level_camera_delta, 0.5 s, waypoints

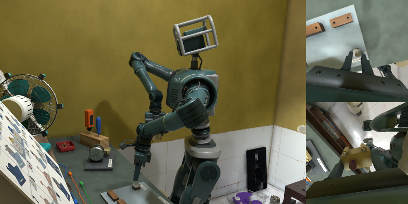R 22 449 1407, 0 100 0, 99 0 11, 73. L -57 532 1062, -17 99 0, -3 -1 100, 26. Base. Camera 1440, 1 19 98, 100 -3 0

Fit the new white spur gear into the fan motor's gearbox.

R500500500500500500490 L500523500499500501500 B500500500
